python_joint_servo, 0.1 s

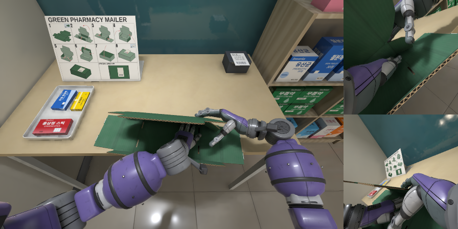R joints 31 20 -5 87 94 -73 -7, 439 -72 92, -36 85 -37, 91 42 7, 96, tips 15 -12 123, 21 104 124, 6 110 124, -12 111 120. L joints 34 17 -55 111 -9 -76 49, 398 -12 -14, 4 -1 -100, -98 17 -4, 33, tips 56 -104 74, 27 -146 94, 4 -158 95, -18 -147 95. Torso joints 466. Base. Head 7 53. Camera 143 10 545, 60 7 -79, 12 -99 0
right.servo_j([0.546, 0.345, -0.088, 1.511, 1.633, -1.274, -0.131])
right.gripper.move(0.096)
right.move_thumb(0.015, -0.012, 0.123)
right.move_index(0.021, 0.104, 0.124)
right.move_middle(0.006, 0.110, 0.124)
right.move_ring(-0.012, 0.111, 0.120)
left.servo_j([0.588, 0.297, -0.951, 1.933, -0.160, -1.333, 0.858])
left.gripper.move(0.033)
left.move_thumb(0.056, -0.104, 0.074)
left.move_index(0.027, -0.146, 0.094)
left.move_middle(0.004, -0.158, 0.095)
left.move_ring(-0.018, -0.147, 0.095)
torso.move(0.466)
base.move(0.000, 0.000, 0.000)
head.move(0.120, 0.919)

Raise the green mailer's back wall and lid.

right.servo_j([0.546, 0.355, -0.104, 1.508, 1.621, -1.298, -0.100])
right.gripper.move(0.087)
right.move_index(0.020, 0.097, 0.126)
right.move_middle(0.001, 0.087, 0.127)
right.move_ring(-0.014, 0.088, 0.125)
left.servo_j([0.624, 0.275, -0.937, 1.868, -0.034, -1.385, 0.802])
left.gripper.move(0.018)
left.move_index(0.030, -0.136, 0.105)
left.move_middle(0.007, -0.139, 0.115)
left.move_ring(-0.016, -0.140, 0.103)
torso.move(0.464)
